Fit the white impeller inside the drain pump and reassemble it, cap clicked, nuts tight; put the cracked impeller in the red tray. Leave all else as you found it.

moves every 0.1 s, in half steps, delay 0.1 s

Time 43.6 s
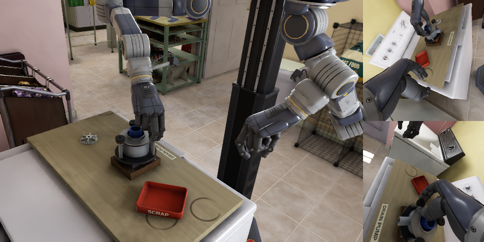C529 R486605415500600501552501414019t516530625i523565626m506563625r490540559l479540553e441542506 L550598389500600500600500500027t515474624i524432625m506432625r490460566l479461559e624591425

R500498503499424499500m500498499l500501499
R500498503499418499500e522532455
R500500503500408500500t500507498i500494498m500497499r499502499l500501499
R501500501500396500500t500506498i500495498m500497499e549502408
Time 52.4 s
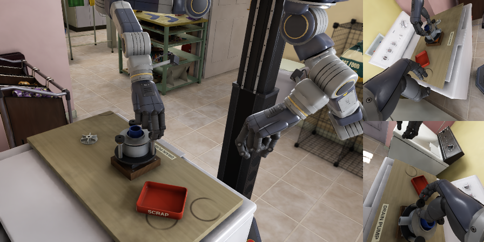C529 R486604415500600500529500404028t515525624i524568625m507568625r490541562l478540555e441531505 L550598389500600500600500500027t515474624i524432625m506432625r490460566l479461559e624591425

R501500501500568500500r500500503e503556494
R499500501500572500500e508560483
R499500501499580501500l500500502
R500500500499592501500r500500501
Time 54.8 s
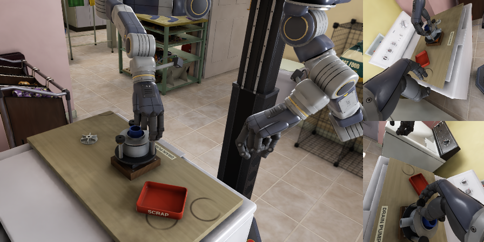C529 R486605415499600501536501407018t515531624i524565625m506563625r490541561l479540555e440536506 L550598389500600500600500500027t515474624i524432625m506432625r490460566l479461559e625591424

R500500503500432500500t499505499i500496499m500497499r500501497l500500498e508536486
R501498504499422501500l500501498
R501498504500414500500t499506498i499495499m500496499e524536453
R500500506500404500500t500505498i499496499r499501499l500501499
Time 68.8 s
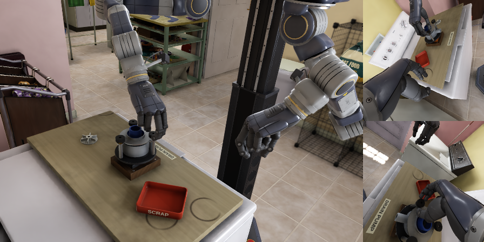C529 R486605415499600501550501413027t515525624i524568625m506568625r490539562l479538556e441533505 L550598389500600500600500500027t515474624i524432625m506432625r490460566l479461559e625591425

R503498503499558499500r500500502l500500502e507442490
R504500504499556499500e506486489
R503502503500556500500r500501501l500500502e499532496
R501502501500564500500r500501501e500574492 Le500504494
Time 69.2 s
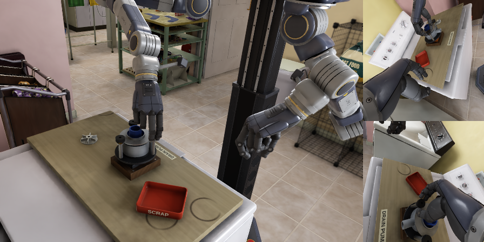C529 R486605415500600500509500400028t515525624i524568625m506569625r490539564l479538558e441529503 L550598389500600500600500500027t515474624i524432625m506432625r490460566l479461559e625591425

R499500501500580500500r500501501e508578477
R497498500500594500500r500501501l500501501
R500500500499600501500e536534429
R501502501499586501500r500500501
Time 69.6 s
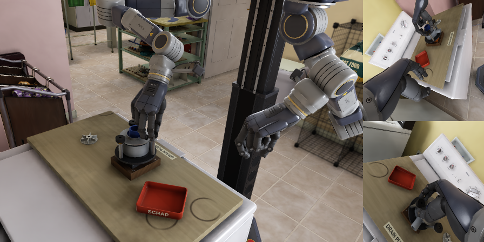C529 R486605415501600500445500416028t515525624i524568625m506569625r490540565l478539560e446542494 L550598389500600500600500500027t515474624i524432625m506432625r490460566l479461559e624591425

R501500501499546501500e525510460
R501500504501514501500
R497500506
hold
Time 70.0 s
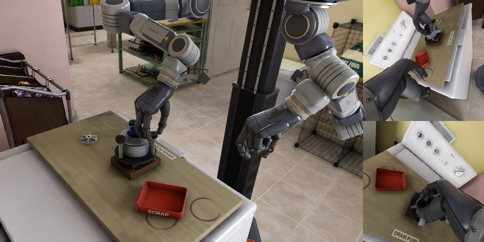C529 R486605415500600500429500429028t515525624i524568625m506569625r490540566l478539560e449543489 L550598389500600500600500500027t515474624i524432625m506432625r490460566l479461559e624591425

hold
R501500501500498500500t500501500i500498500m500498500
R501500501500490500500t500504500i500495500m500495500
R500498503500454500500e475490540
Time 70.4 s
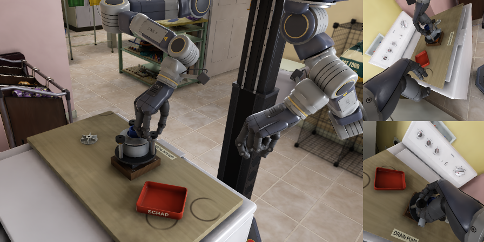C529 R486606415500600500432500427024t515527624i524566625m506566625r490540566l478539560e449543489 L550598389500600500600500500027t515474624i524432625m506432625r490460566l479461559e624591425

R500498503500418500500t500503500i500495500m500495500e461476565
R497498506500410500500t501500500i499499500m501500500
R499498504499412499500t501505499i499498499m500499499r500500499l501500499e475466554
R500500503499420499500t500509497i499496498m500497498r500500497l501500497
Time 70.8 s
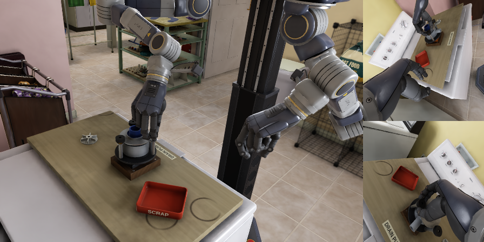C529 R486606415500600501488501401021t516528624i524564625m507564625r490540566l479539560e442537502 L550598389500600500600500500027t515474624i524432625m506432625r490460566l479461559e624591425

R500498503500432500500t500508498e490472521
R499498501500438500500i499495499m500495499r500500497l501500497
R499498501499438499500t501507499r500500497
R497498503499438499500l500500498
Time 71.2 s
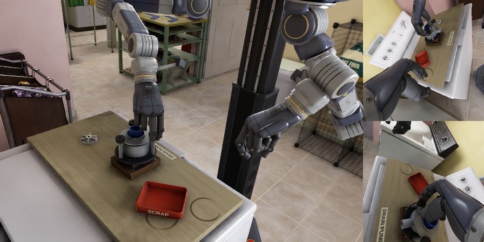C529 R486606415500600501537501407019t515529624i524563625m506563625r491540562l480539556e440535506 L550598389500600500600500500027t515474624i524432625m506432625r490460566l479461559e624591425

R497498503499438499500t501508498r499500497l500500498e504544496
R499498501500434500500
R499498501500422500500r500501497l500501498e518542465
R500500503500408500500
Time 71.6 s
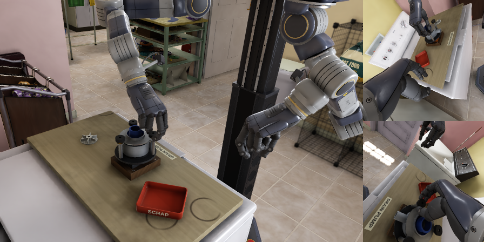C529 R486605415500600500578500438018t516530624i524563625m506563625r490540559l479540554e443545502 L550598389500600500600500500027t515474624i524432625m506432625r490460566l479461559e624591425

R500500503500402500500e539516423
R500500503500400500500t500507498r499501498l500501498
R500498503500398500500
R500498503501398501500e577484402
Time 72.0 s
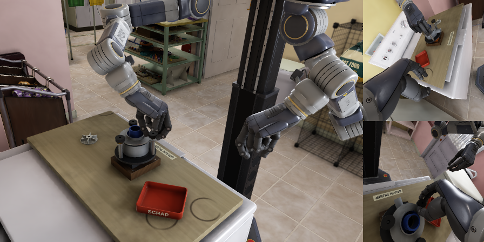C529 R486605415501600500600499509018t515530624i524563625m506563625r490541556l478541551e453547484 L550598389500600500600500500027t515474624i524432625m506432625r490460566l479461559e624591425

R500498503500400503500r500502499
R500498503499406501500
R499498504500442500500
R499498504501480501500
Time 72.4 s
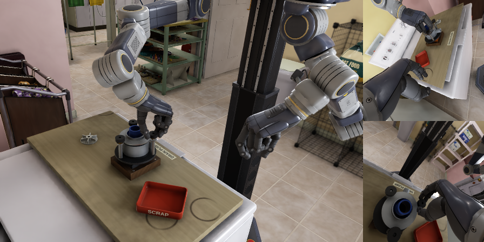C529 R486605415501600500575499566018t515530624i524563625m506563625r490543556l478541551e468544469 L550598389500600500600500500027t515474624i524432625m506432625r490460566l479461559e624591425

hold
hold
Rt501506499m500497498l500501500
Rt501504499i500497499r500500501
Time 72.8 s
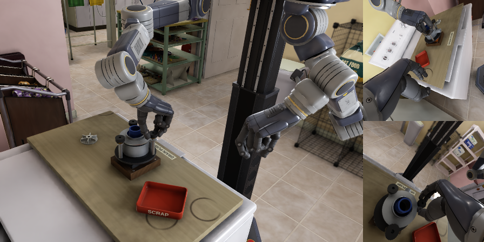C529 R486605415500600501574499567018t515530624i524563625m506563625r490543556l478542551e469544468 L550598389500600500600500500027t515474624i524432625m506432625r490460566l479461559e624591425

Rt500502500i500498500m500498500l500500501
R500500503499502501500t500501500i499500500m500500501r500500499l500499500
R500498503500504500500t500499500i500501500m500501500r500500499
R499496504499506499500t500498500i500503500m500502500
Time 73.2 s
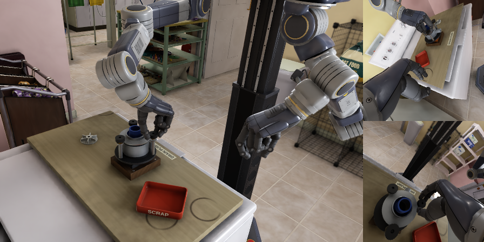C529 R486605415500600501575500566021t515529624i524564626m507565626r490543556l478541551e469544468 L550598389500600500600500500027t515474624i524432625m506432625r490460566l479461559e624591425

R500496506499530499500t500497500m500503500e470498519
R500498506500570500500m500502500
R499496504500598500500t500499500i500502500m500502500r500499504l501500501e417512584
R499494504500608500500l501498505
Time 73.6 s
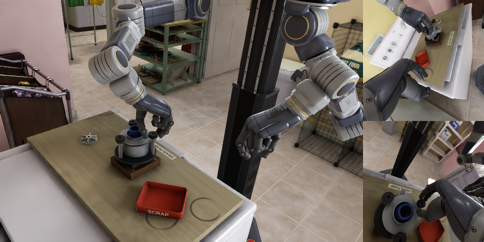C529 R486605414500600500597500526026t515526624i524567626m507567626r490542556l478541551e457545479 L550598389500600500600500500027t515474624i524432625m506432625r490460566l479461559e624591425

R500494506500610500500r500498507l501499504e428512604
R501496504497610500500r500500504e440500601
R503496503497602500500t500499500r500500504l500500502
R503496503499590499500r500500502e468460561
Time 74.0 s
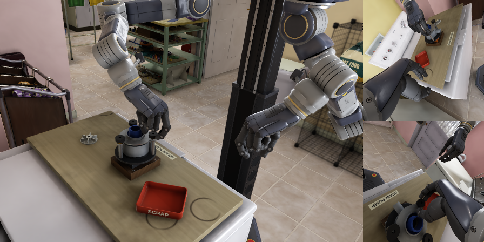C529 R486604415499600501585501447027t515526624i524568626m507568626r490541563l478540556e444545500 L550598389500600500600500500027t515474624i524432625m506432625r490460566l479461559e624591425

R503498503499582499500r500500502l500500502
R500500503499572499500r500500502e489436520
R501500501499560499500l500500502
R501500504500554500500r500499501
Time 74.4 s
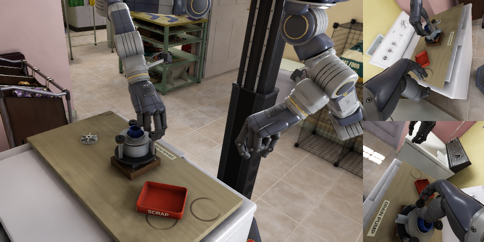C529 R486604415500600500545500411028t515525624i524568626m507568626r490541565l478540558e441531505 L550598389500600500600500500027t515474624i524432625m506432625r490460566l479461559e624591425

R501500504500554500500
R503500503499556499500l501500501e507484487
R503500503499558499500l501499501e497540497
R501500501500562500500e497574492
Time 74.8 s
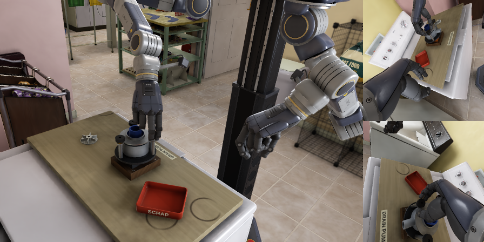C529 R487605415500600500505500400028t515525624i524568626m507568626r490540566l479539559e442527503 L550598389500600500600500500027t515474624i524432625m506432625r490460566l479461559e624591425

R499498501500570500500e507576479
R499500501499584501500
R499502501499598501500e536536429
R503502500500606500500
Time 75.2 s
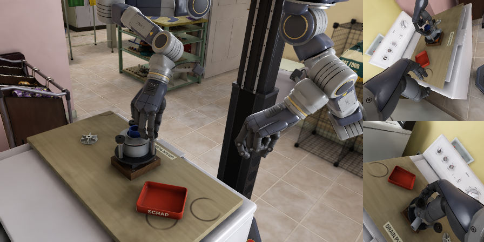C529 R486605415501600500446500416028t515525624i524568626m507568626r490540566l479539560e446540494 L550598389500600500600500500027t515474624i524432625m506432625r490460566l479461559e624591425

R501502501500598500500e555524419
R501502504501558501500
R501500504501520501500
hold
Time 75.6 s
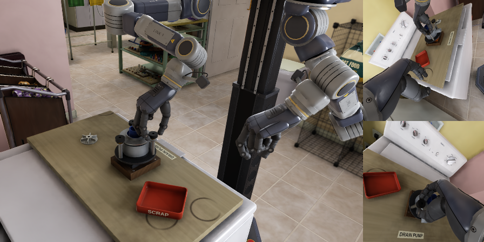C529 R486605415500600500414500450028t515525624i524568626m507568626r490540566l479539560e453543483 L550598389500600500600500500027t515474624i524432625m506432625r490460566l479461559e624591425

hold
hold
Ri500498500m500498500
R500500503500498500500t500504501i500494500m500494500
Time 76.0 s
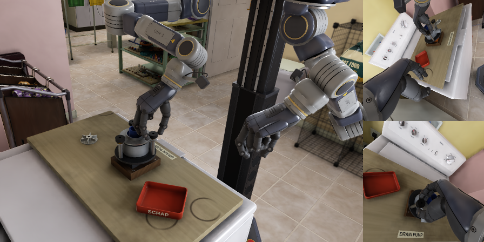C529 R486605415500600500414500450027t515525624i524567626m507568626r490540566l479539560e453543483 L550598389500600500600500500027t515474624i524432625m506432625r490460566l479461559e624591425

R499500501500488500500i500494500
R499498501500450500500t500505500i500495500m500495500e472486537
R500498503500412500500t500502499i500498499m500499499
R500498506500398500500t501507498i499497499m500497499r500500499l500500499e451476581
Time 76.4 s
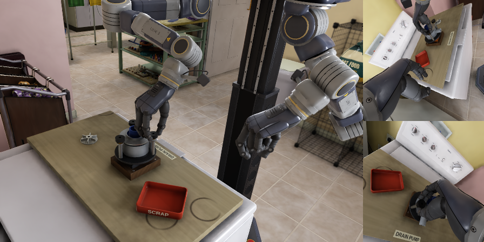C529 R486605415500600501437500422020t515528625i524562626m507562626r490540566l479539560e448541491 L550598389500600500600500500027t515474624i524432625m506432625r490460566l479461559e624591425

R500498506499398499500t501511497i499495498m499496498r500500497l500500497e458470579
R501498504499410499500t501511497i499494498m499495498l501500497e472460557
R500498503500426500500i499493498r500500497l501501497
R500498503500434500500t501509498r500500497l501501497
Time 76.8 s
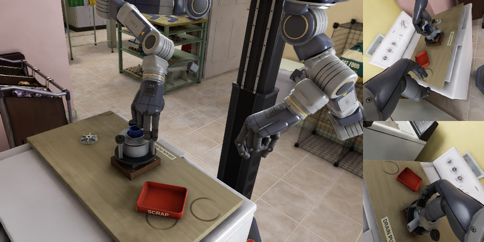C529 R486605415500600501500501400017t515530624i524563626m506562625r490540563l479539556e441533503 L550598389500600500600500500027t515474624i524432625m506432625r490460566l479461559e624591425

R500496503499436499500r500500497
R499496504499440499500m500495498r500500497l500500498
R499498504499442499500e499528504
R499498501500440500500t500509498r500501497l500500498
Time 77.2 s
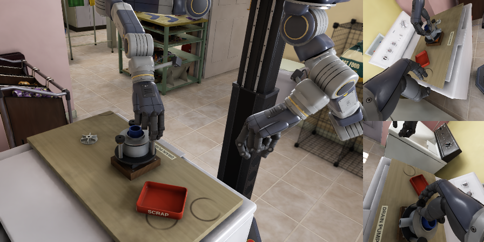C529 R486605415500600500545500410017t515530624i524563626m506562625r491540559l479540554e440535506 L550598389500600500600500500027t515474624i524432625m506432625r490460566l479461559e624591425

R499498501500432500500e510552482
R500498503500422500500
R500498503500414500500r499501499l500501499e525538449
R500500503500402500500
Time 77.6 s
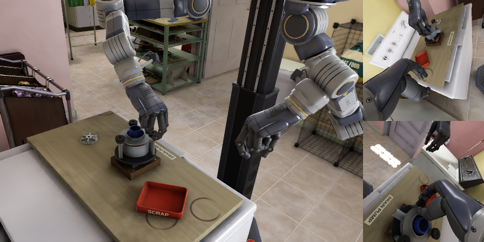C529 R486605415500600500586500449017t515530624i524562626m506562625r490541557l479540552e444545499 L550598389500600500600500500027t515474624i524432625m506432625r490460566l479461559e624591425

R500498503500394500500e552504405
R500498503500390500500r500501499l500501499
R500496503499390501500
R500496503500390503500e594480399
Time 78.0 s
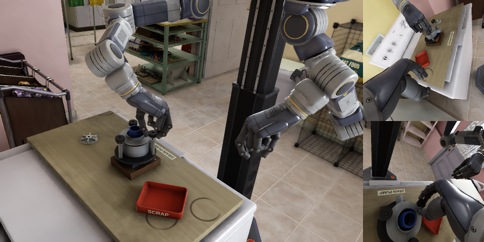C529 R486605415501600500596499528017t514530624i524562626m506562625r490542556l478541551e457545479 L550598389500600500600500500027t515474624i524432625m506432625r490460566l479461559e624591425

R500496503501404501500
R500496503501446501500
hold
R497498506499498501500
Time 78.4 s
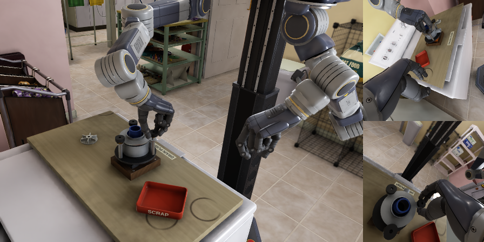C529 R487604414501600501574499567017t515530624i524562626m506562625r490542556l478542551e469543468 L550598389500600500600500500027t515474624i524432625m506432625r490460566l479461559e624591425

hold
R499500504
hold
hold
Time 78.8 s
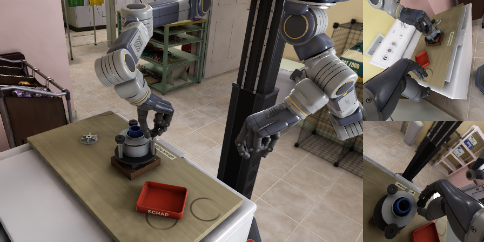C529 R486604415501600500574499567017t514530624i524562625m506562625r490542556l478542551e469543468 L550598389500600500600500500027t515474624i524432625m506432625r490460566l479461559e624591425

R500496503
R499494504
R499490504
R500488506
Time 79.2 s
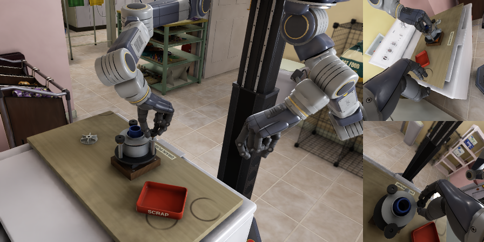C529 R486603414500600500574499567017t514530624i524562625m506562625r490542556l478542551e469542468 L550598389500600500600500500027t515474624i524432625m506432625r490460566l479461559e624591425

R501490504
hold
hold
hold
hold
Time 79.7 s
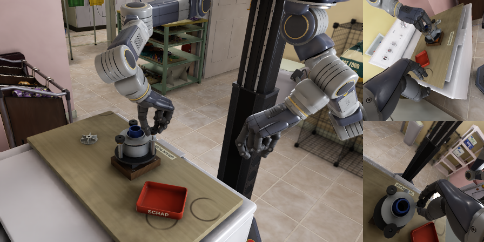C529 R486602414500600500574500567017t514530624i524562625m506562625r490542556l478542551e469542468 L550598389500600500600500500027t515474624i524432625m506432625r490460566l479461559e624591425

hold
R500498506
hold
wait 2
R492484506500512500500
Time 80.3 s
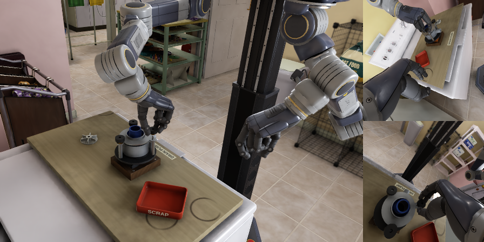C529 R486602415500600500574500567017t514530624i524562625m506562625r490542556l478542551e468542468 L550598389500600500600500500027t515474624i524432625m506432625r490460566l479461559e624591425

R480470509500526500500e470486521
R468472510500534500500e463484528
R459482513500534500500
R456488513500534500500
